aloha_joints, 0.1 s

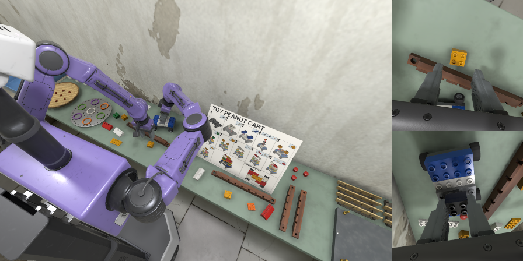R joints 91 10 72 63 -42 -74 -40, 562 40 88, -9 34 -94, -96 -27 0, 31. L joints 139 -7 32 113 -21 -36 73, 402 41 94, 0 0 -100, -14 99 0, 46. Torso joints 761. Base. Camera -17 -437 896, 55 26 -79, 42 -91 0
[2.423, -0.127, 0.550, 1.969, -0.371, -0.633, 1.271, 0.49, 1.583, 0.167, 1.248, 1.100, -0.729, -1.289, -0.698, 0.33, 0.761, 0.000, 0.000, 0.000]

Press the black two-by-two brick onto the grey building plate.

[2.422, -0.127, 0.550, 1.968, -0.371, -0.633, 1.271, 0.49, 1.568, 0.160, 1.246, 1.084, -0.731, -1.282, -0.711, 0.22, 0.761, 0.000, 0.000, 0.000]
